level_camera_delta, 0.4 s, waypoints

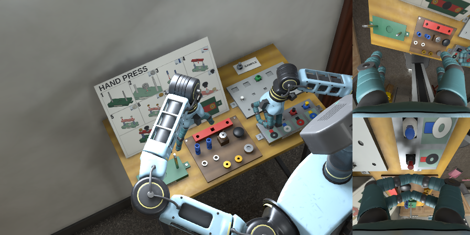R 152 1407 848, -34 93 -16, 43 0 -90, 0, tips 19 -5 108, 19 6 108, -19 6 108, -19 -5 108. L -83 1214 717, 0 100 0, 77 0 64, 112, tips 19 66 131, 19 -66 131, -19 -66 131, -19 66 131. Base. Camera 1458, -9 84 53, 99 11 0

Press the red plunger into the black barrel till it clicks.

R502487502500500500514t500485502i500514502m500514502r500486502 L500500500 B500500500
